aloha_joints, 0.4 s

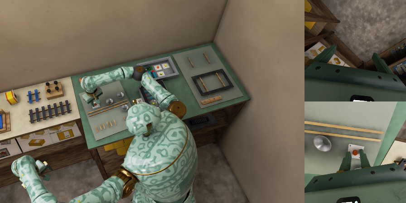R joints 124 17 -92 77 137 -114 109, 632 -71 829, 0 0 -100, 18 98 0, 26. L joints 7 126 11 99 152 -92 42, 525 440 880, -1 -1 -100, -1 100 -1, 110. Torso joints 89. Base. Camera -64 423 2138, 27 -46 -85, -82 -57 5
[0.121, 2.206, 0.196, 1.734, 2.648, -1.612, 0.739, 1.00, 2.159, 0.301, -1.599, 1.351, 2.395, -1.998, 1.897, 0.23, 0.089, 0.000, 0.000, 0.000]

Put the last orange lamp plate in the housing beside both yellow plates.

[0.121, 2.206, 0.196, 1.734, 2.648, -1.612, 0.739, 1.00, 2.145, 0.304, -1.600, 1.356, 2.375, -1.985, 1.892, 0.23, 0.089, 0.000, 0.000, 0.000]
